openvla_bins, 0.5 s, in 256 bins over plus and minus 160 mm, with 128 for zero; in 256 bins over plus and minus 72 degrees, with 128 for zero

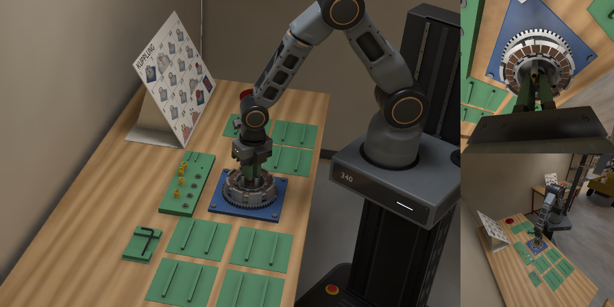R 55 50 1719, -3 82 56, 84 -29 46, 13. Base. Camera 1088, 4 -83 -56

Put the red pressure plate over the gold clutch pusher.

133 73 167 128 127 128 102 128 128 128
